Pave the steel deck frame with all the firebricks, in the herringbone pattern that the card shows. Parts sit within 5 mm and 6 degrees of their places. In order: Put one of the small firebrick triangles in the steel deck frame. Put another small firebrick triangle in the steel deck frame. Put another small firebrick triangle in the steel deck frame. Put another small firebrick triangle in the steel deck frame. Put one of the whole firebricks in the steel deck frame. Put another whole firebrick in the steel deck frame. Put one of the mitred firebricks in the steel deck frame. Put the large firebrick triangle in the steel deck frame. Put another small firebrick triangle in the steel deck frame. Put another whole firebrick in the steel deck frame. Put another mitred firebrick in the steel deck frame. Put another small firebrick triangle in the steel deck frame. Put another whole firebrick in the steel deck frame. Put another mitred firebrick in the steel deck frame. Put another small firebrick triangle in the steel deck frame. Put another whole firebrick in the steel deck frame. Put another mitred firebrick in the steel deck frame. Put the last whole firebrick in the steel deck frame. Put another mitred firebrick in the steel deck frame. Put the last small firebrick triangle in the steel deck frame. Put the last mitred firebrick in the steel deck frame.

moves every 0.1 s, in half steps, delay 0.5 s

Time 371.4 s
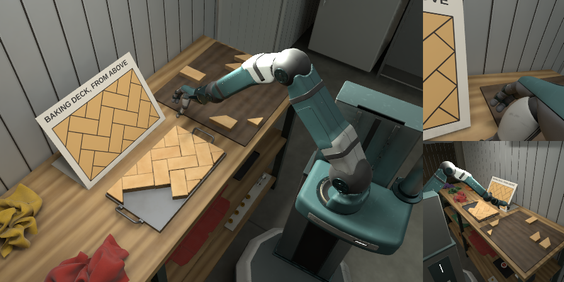C549 R475759516448585492478496597063t515507625i521586625m504586625e557656446

R500500500 B464499512
B471499509
B479500506
B486500504
B493500503
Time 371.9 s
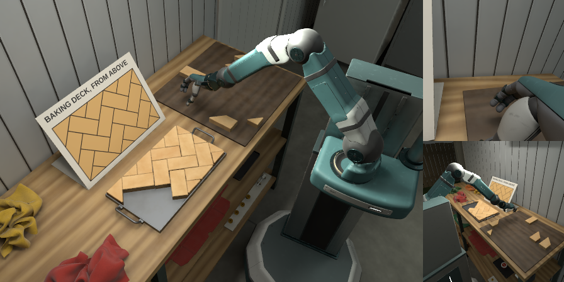C549 R483759531449585488471496596063t515507625i521586625m504586625e569656469

B498500497
B501500485
B501500471
R502500502 B500500457
B500500446
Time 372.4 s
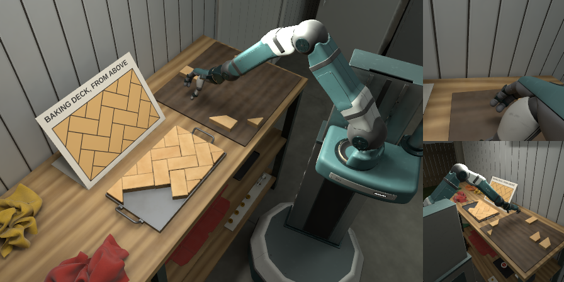C549 R486759539449585487468496595063t515507625i521586625m504586625e575656480

R502500502 B500500437
B500500430
B500500426
B500500424
B500500425
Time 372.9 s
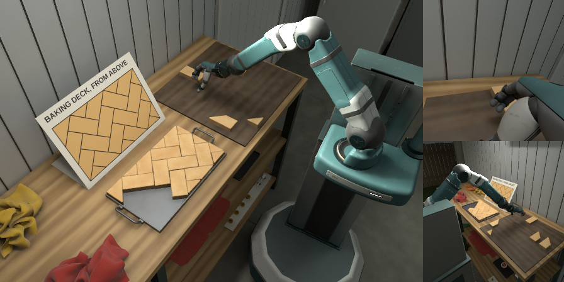C549 R495759553448585492478496597063t515507625i521586625m504586625e577656485

B500500428
B500500435
B500500443
B500500453
R500500500 B500500465
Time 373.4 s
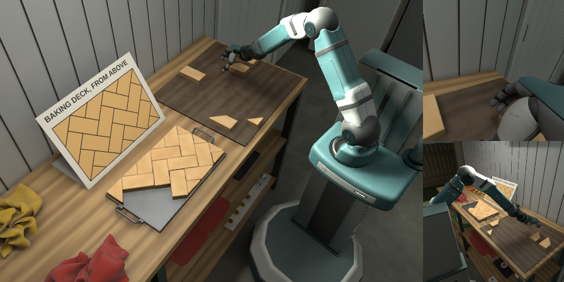C549 R526759586448585506504496600063t515507625i521586625m504586625e587656498

B500500479
R498500500
hold
hold
hold
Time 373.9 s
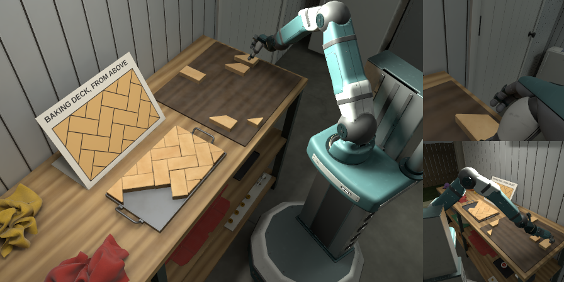C549 R556759605450585517526496597063t515507625i521586625m504586625e598656507

R490514499 B500500500
R480530498500498500500
R482538501500498500500
R492540501
R498540498
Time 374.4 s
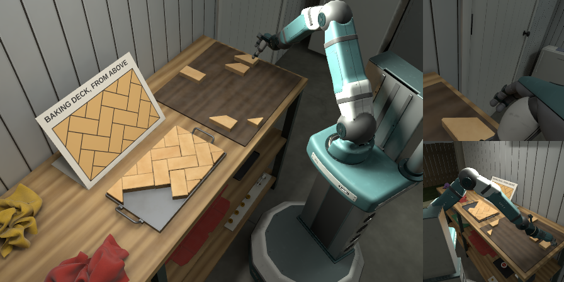C549 R560759607451585518528496596063t515507625i521586625m504586625e599656508

R498534500500498498500
R498522502499492490500
R500510506496484480500
R499502510493476469500
R499498512493468463500
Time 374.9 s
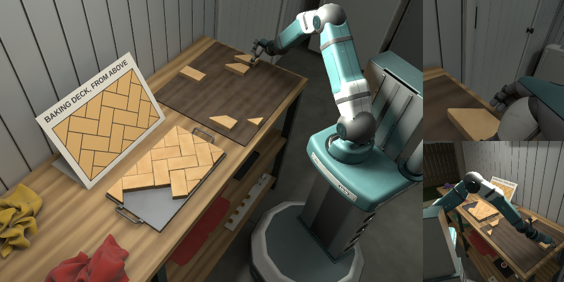C549 R557767607450585517527496596063t515507625i521586625m504586625e597661512

R501498516495462461500
R502498518499460462500
R502498520503458464500t499501500
R502498518505456464500
R499500514507456466500
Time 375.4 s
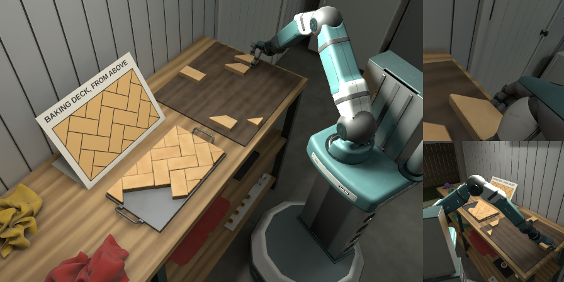C549 R557772608464593507512497599064t515507625i521586625m504586625e596664514

R497500512511456469500t499502500
R495500508515456469500
R494500503516456471500
R492500499518458471500
R492502499518460473500
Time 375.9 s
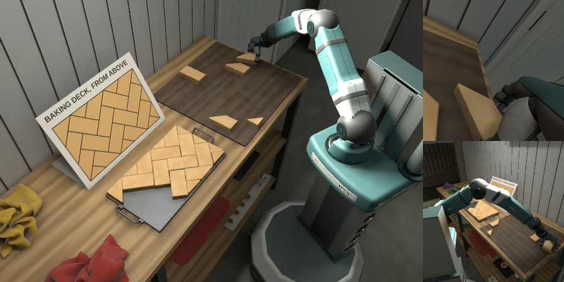C549 R559772612497600501472498596064t515507625i521586625m504586625e595668517

R494502500516470479500
R496502500511480487500t500502499i501499500
R498500500504494496500
R500500500498506504500
R502500500491514509500t500501500
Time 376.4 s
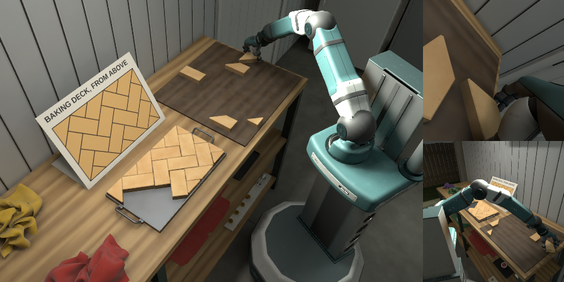C549 R558772615521596518436499577064t515507625i521587625m504586625e593670517

R502500502489518511500i500498501
R500498502491516511500t500500501
R500498502493512507500t500499501i500499500
R502498500496508504500
Ri500501499
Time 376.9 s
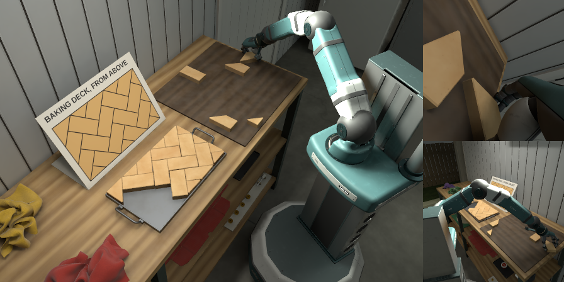C549 R558772615524594525430499571063t515508624i522587625m504586625e593670517

hold
hold
R498500500498506504500t500502500i499497500m500499500
R496500502495514510500t501506500i499495501m500498500
R496500502493522515500t500502500i500498501m500499500
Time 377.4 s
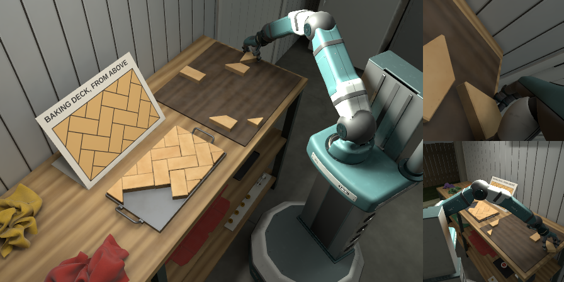C549 R558772615519597516438500579063t515508625i522585625m504586625e593671517

R496500500490528521500t500499500i500501500
R496500500488532523500
R496500500488532523500
R496500500491526517500i500501500
R496500500493518511500
hold
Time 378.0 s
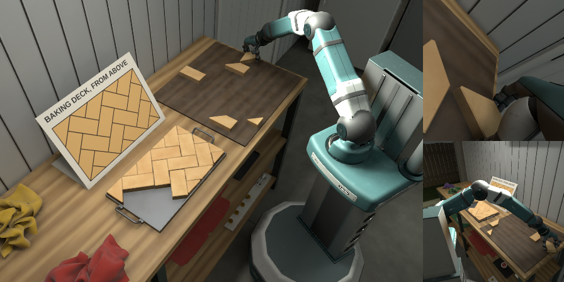C549 R557772615514598511446498584058t515511625i521582626m504584625e593671518

R500500500500502502500
hold
hold
Rt500504500i500495500m500495500
hold
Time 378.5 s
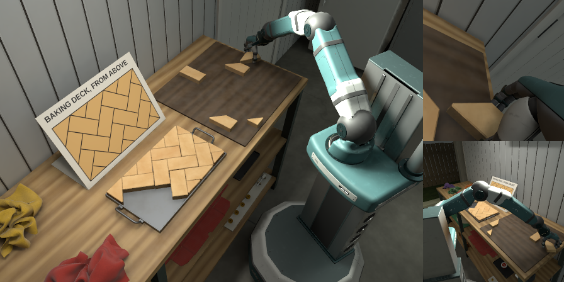C549 R555772615498600500469499595061t515509625i521585625m504585625e593672518

Ri500495500m500495500
Rt500504500i500495500m500495500
Ri500495500m500495500
Rt500499500i500499500m500499500
Rt500507499i500496499m500498499
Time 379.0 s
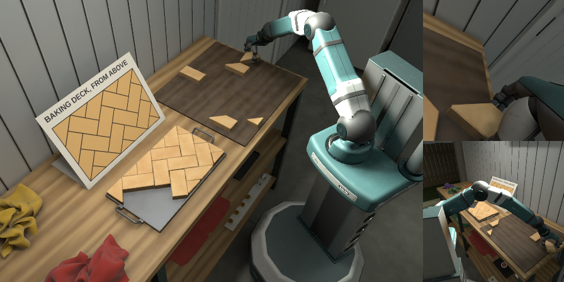C549 R555772615497600500470499595057t515511625i521582625m504582625e593672518

Rt501514498i500492499m500496499
Rt501519497i500489498m500494498
hold
R500494500t501519497i500487498m500492498
R500488500m500492499
R500474500
R500460500
R500452500
R500454500
R500464500
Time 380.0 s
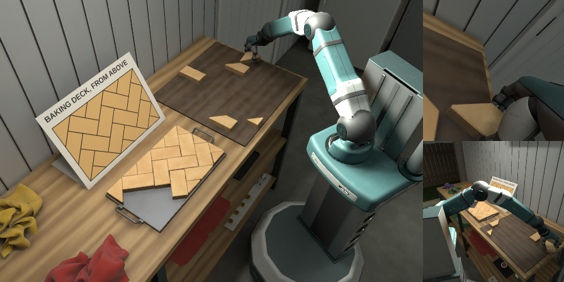C549 R555772614497600500470499595048t515514624i521577625m504578625e594671518

hold
hold
R500498500
hold
hold
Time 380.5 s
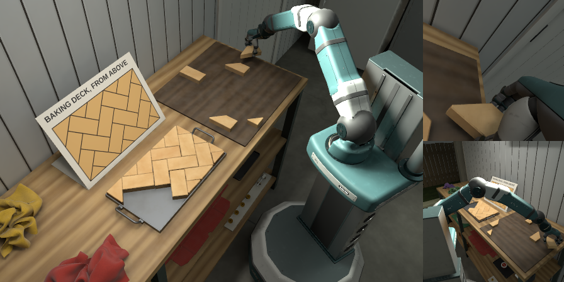C549 R555762615497600501470499595048t515514624i521577625m504577625e594667515

hold
B497500507
B492500521
R500498500 B487500536
R498500500 B482499549
R498500498 B478499560
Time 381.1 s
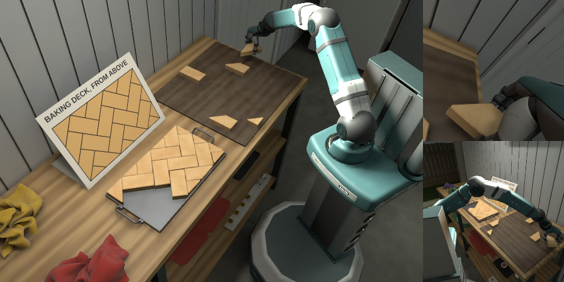C549 R555760615497600500470499595048t515514624i521577625m504577625e595666515

R500498498 B475498567
B473498571
R498498500 B473498572
B473498571
B475498566
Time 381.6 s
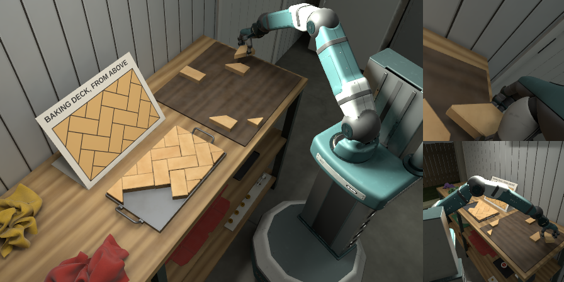C549 R544760609497600500461499592048t515514624i521577625m504577625e593666514

B478499559
B482499548
R500498498 B486499536
R502498500 B492500522
hold
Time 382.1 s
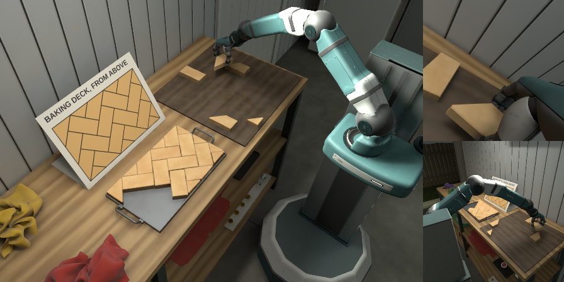C549 R518760590497600499438499578048t515514624i521577625m504577625e590666510

R500498500
hold
hold
R497498488500498500500
R491498469500496500500
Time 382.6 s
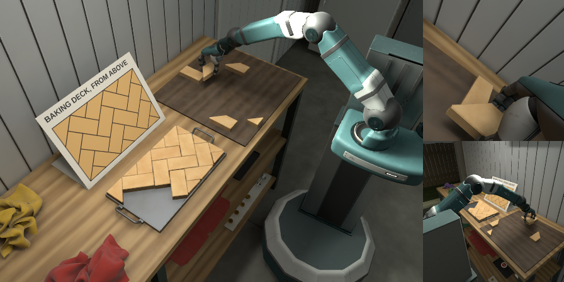C549 R506760575497600499426499567048t515514624i521577625m504577625e590666508

R482498450500492500500
R477500434500488500500
R469500413500486500500
R464498399500482500500
R461498388500480500500
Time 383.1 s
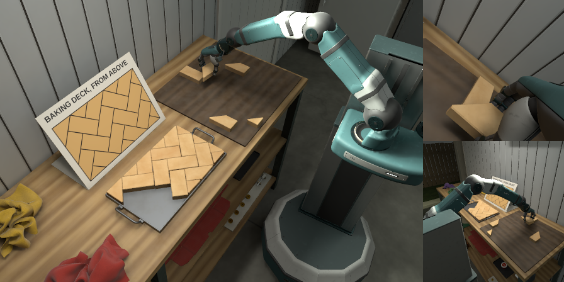C549 R505760574497600499426499567048t515514624i521577625m504577625e589666508

R459498384500480500500
R458500380498480500500
R458500380498480500500
R458500380500478500500
R458500380500478500500
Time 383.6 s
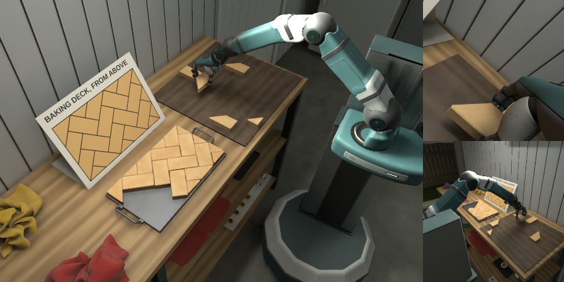C549 R498761555498600499419499558048t515514624i521577625m504577625e587661500

R458500380500478500500
R458500380500480500500
R458498380498480500500
R458498380500480500500
R460498380500480500500
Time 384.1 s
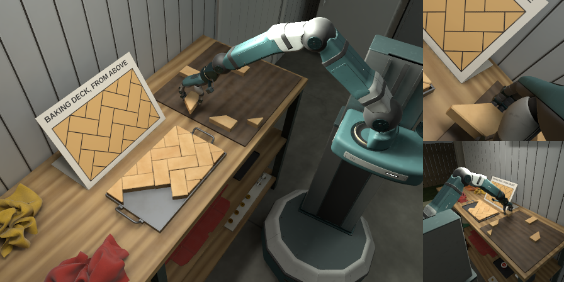C549 R487761524498600499409499541048t515514624i521577625m504577625e583659488

R460500380500480500500
R458500380500480500500
R458500380500480500500
R460498380500482502500
R460498380500482502500
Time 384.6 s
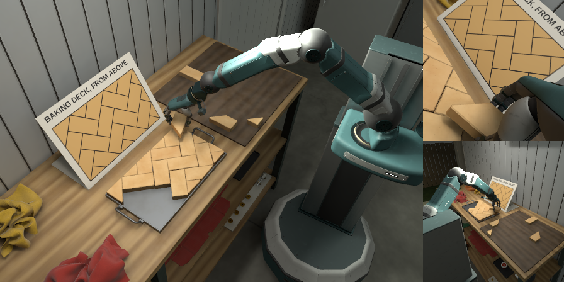C549 R475761493499600499403499523048t515514624i521577625m504577625e578661476

R460498380500482500500
R460500382500482500500
R461500384500484502500
R465500391500484502500
R470498405500486502500
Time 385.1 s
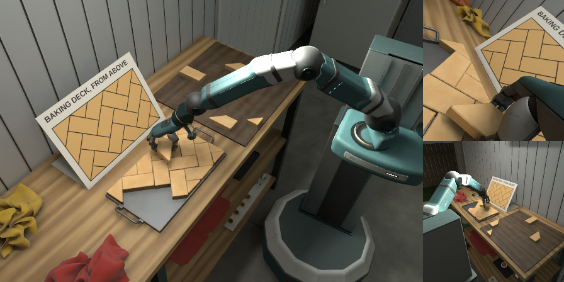C549 R464761462499600499400499504048t515514624i521577625m504577625e571667464

R474498422500490500500
R481498444498494500500
R487500461498496502500
R494498479
R499498492
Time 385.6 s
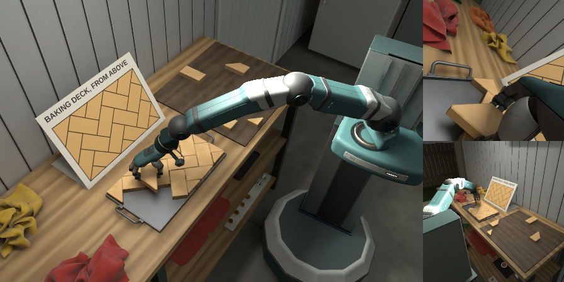C549 R453762432499600499401499488048t515514624i521577625m504577625e565682451

hold
hold
R498512502
R496524506
R496532506
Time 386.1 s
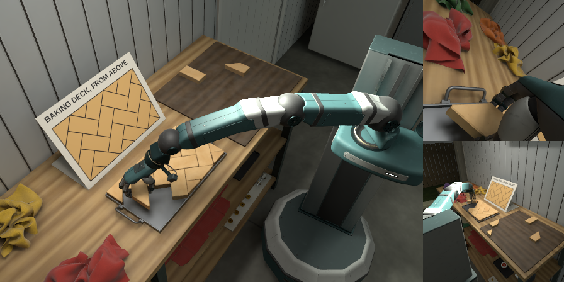C549 R448762419499600498402499482048t515514624i521577625m504577625e562694446

R498530502500500500500
R502530500
R500526500t502520497i499488498m501492498
R500520500
R500514500
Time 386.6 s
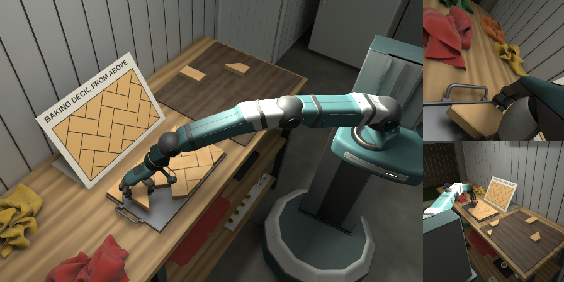C549 R448765419499600498402499482048t515514624i521577625m504577625e561696446

R502506500
hold
hold
hold
Rt500510499i499494499m500496499
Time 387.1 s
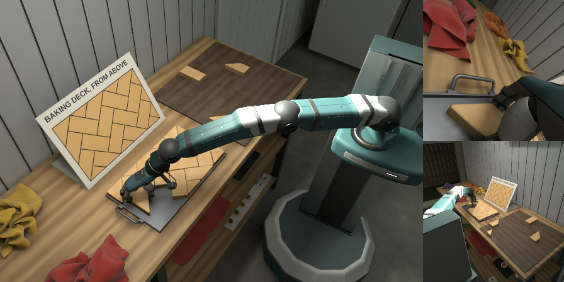C549 R447773419499600498402499482048t516514625i521577625m505577625e561701446

Rt500501500i500500501m500499500
Rt500498500i500502500m500502500
Rt500496500i500504500m500504500
Rt500495500i500506500m500507500
Ri500505500
R500500500t500499500m500503500
hold
R500498500500500506500t499501500
R502492500497500516500
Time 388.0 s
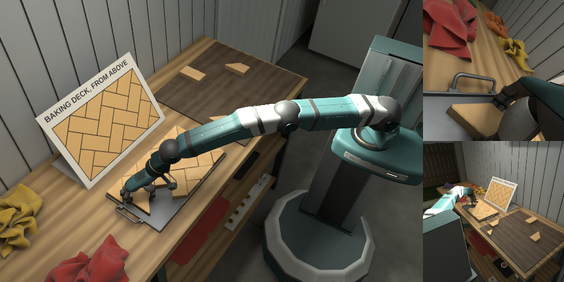C549 R448773419499600498402499482054t516511625i521580625m505580625e561701446

R506486500496500526500m499501500
R510484501493498534500
R504486500494500530500
R494492498497500516500
R482498495500500506500
R476500494
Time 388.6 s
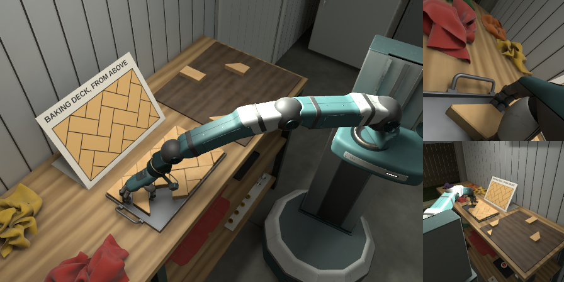C549 R447773419494600497402493482060t515509625i521584625m505584625e561696446

R474502494t500501500
R474500496t500502500
R478500496
R484500497t501502500
R490500497
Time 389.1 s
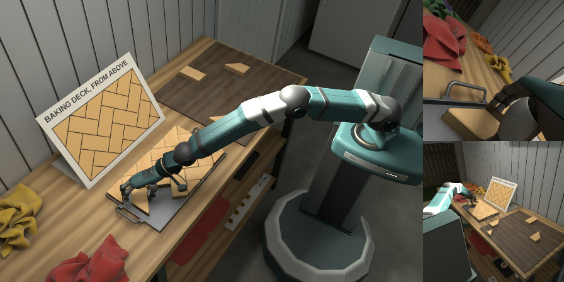C549 R446769419474596494405473482061t515508625i521584625m504585625e564687446

Rt501503500
R498492500t501505500
R502480500
R501466508t501506500
R498458520500502500500t501506500
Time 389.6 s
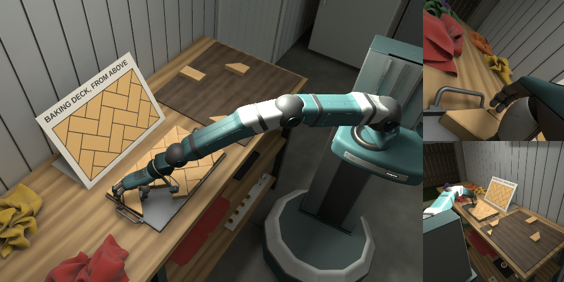C549 R440770418474596494405474482062t515508624i521584625m504585625e561696446

R495464532500504500500t500502500
R493472538500506500500t500499500
R493484532t500497500
R497494516500502500500
hold
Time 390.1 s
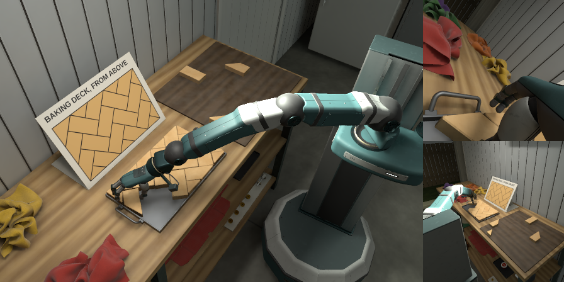C549 R440766418474596494405473482060t515510624i521584625m504585625e562693446

hold
R508502481500498502500
R516506457500494502500
R524510432500490504500
R527514418500488506500
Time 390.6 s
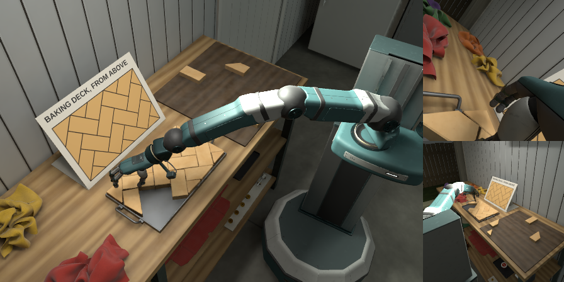C549 R439760425474596495405473486059t515510624i521584625m504585625e562689449

R524520432498490504500
R516526455498494502500
R506534478
R499534492
R492522497
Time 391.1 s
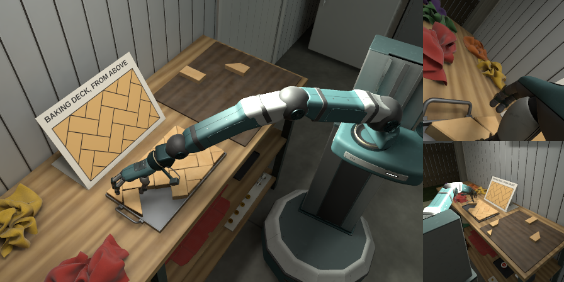C549 R442761417472596494406471482060t515510624i521584625m504585625e564688446

R488508499
R488502501
R490498501
R494500501t499501500
R498498500
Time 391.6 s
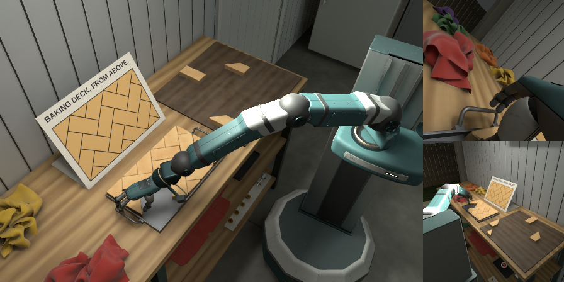C549 R444768406471595491407469478060t515510624i521584625m504585625e564691441

R502486500
R504470504
R503462514500502500500t500502500
R496460526500504500500t500501500
R491470535500504500500
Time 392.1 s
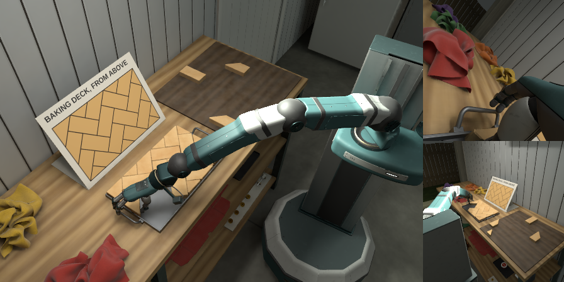C549 R442769406471595491407469478061t516509624i521584625m504585625e563695441

R489478537500504500500
R494490524500504500500
hold
hold
hold
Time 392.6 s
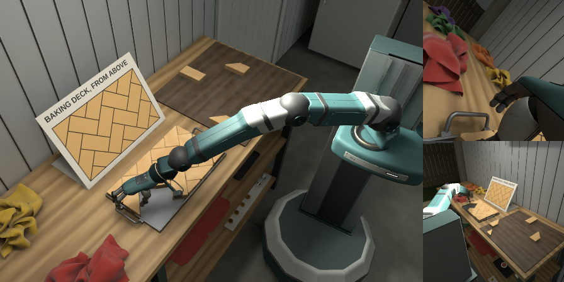C549 R442762409470595492407469479060t515510624i521584625m504585625e564690443

R504498518498504500500t500488500i500512500m500512500
R511498537496508500500t500484500i500513500m500515500
R521498564492514499500i500512500
R527500587490520497500
R531500605486524497500
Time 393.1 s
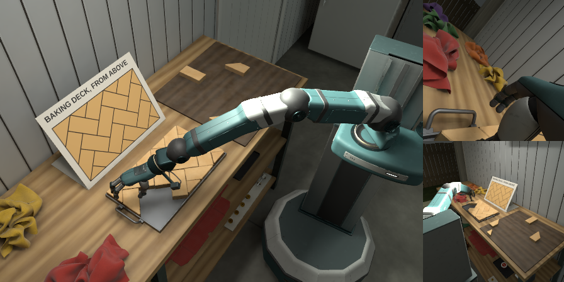C549 R441759414470595492407469481060t515510624i521584625m504585625e564688445

R535500613486526499500
R536500619486528499500
R536500621484528497500
R534500621484530499500
R536500621484530499500
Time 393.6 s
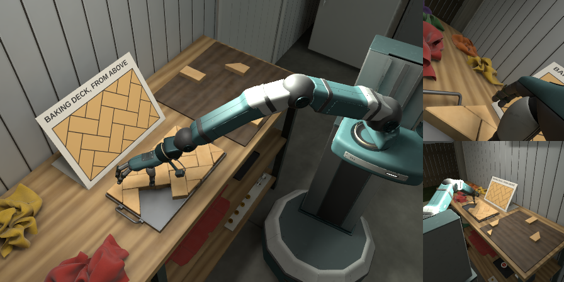C549 R446759430470595489405469495090t515494624i521599626m504599625e566680450

R536500621486530499500
R536500621486530501500
R536500623486530501500
R538500622486530503500
R538500622486530503500
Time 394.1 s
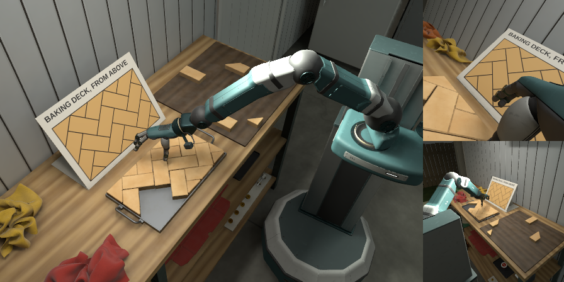C549 R455759461466593484408471525091t515494624i521599626m504599625e571668462

R538500622486532503500
R538500624486532503500
R538500624486530505500
R538500622488530505500
R538500622486530505500
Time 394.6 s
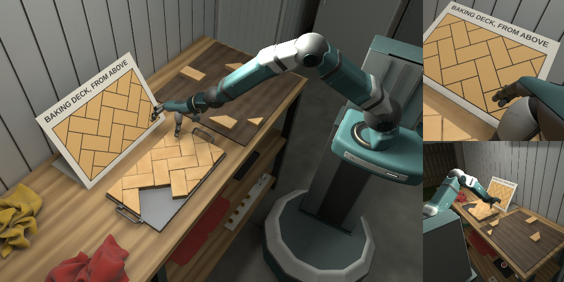C549 R465759492460590481419475553091t515494624i521599626m504599625e576663475

R540500622485532507500
R540500622487530507500
R540500620487530507500
R540500622487530507500
R540500622487530509500
